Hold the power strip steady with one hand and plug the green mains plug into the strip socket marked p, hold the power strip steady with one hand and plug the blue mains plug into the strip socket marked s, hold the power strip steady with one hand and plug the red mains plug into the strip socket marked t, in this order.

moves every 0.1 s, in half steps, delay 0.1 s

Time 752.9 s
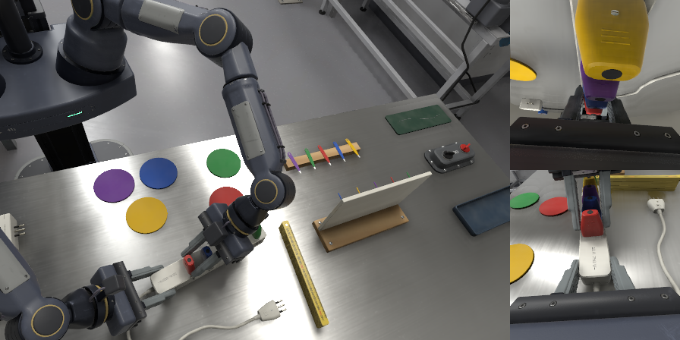C555 R485680302572553545553500415044e393614326 L495674308441572462554499416035e501606399

L498500501
L498494501
L498490501
hold
hold
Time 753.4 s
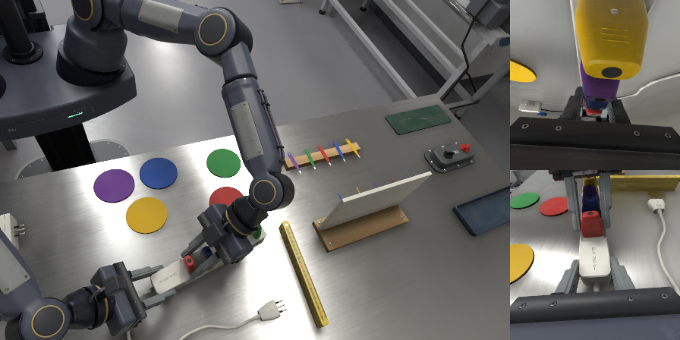C555 R485680302572553545553500415044e393614326 L495674308443573463554500416035e501605399

hold
hold
R497500502500500500524 L498494501498500501523
hold
hold
hold
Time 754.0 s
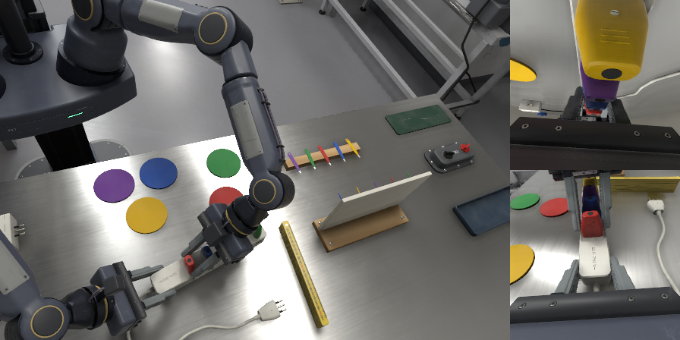C555 R485679302572553545553500415044e393613326 L495673308443573463554499416035e501604399

hold
hold
R498496501 L497498502
R498484501 L497484502
R497466502 L497468502
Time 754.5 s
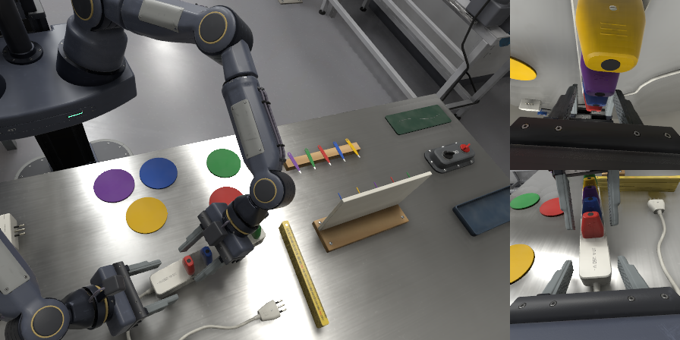C555 R485679302572553545553500415068e393614326 L495672308442573463554499416058e501604399

R497442502 L497444502e496480505
R495424503 L496426505e494470509
R486416512 L491414515e493454519
R471416521 L481416529e495446532
R454426532 L474426548
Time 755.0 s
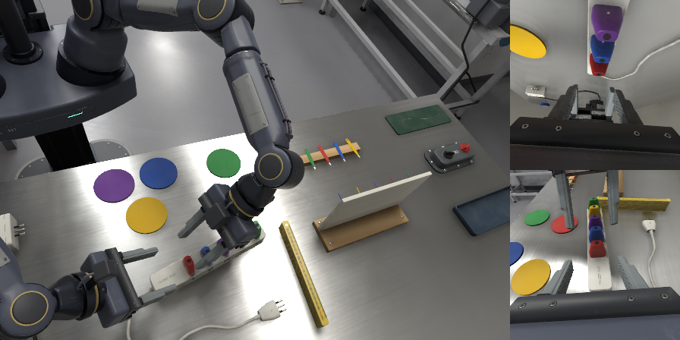C555 R483662303572553545553500415068e390601327 L494655310443573462554499416058e500595403

R446440538500498500500e460418519 L470442560
R454458532 L473460551
R469476522 L482476531
R485490510 L492490513
R494496502 L496496505
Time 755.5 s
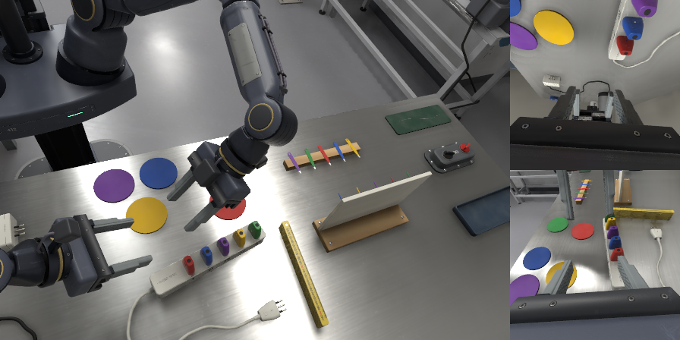C555 R473650311572553545553500415068e380582331 L488643322443573462554499416058e498581416

hold
hold
hold
hold
hold
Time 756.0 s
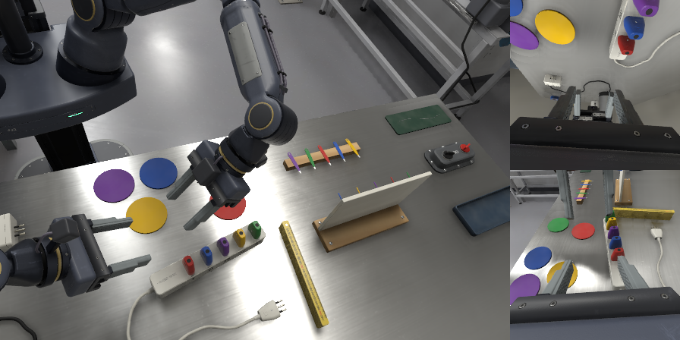C555 R472650310572553545553500415068e380581331 L488643322442573463554499416058e498580417

hold
hold
hold
hold
hold
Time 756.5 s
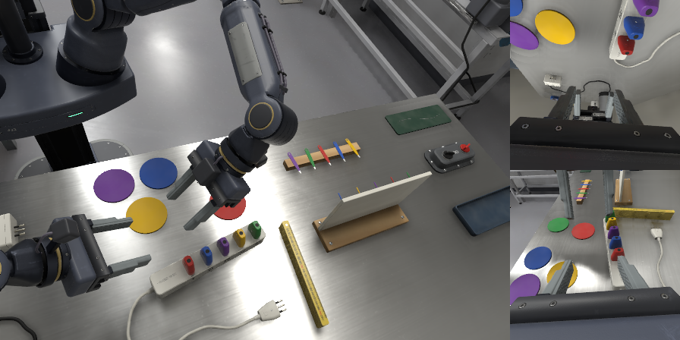C555 R472650310572553545553500415068e380581331 L488643322442573463554499416058e498581417

done
